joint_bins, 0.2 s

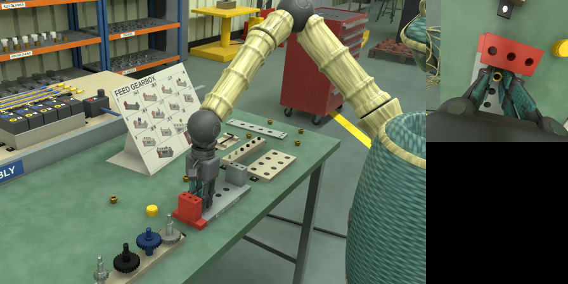R joints 134 18 51 116 -55 -57 1, 599 34 861, 0 1 -100, 95 -33 -1, 18. Torso joints 453. Base. Camera 305 977 1527, 25 -87 -44, -95 -29 4

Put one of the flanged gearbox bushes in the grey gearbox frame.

128 128 128 128 128 128 128 66 128 128 128 128
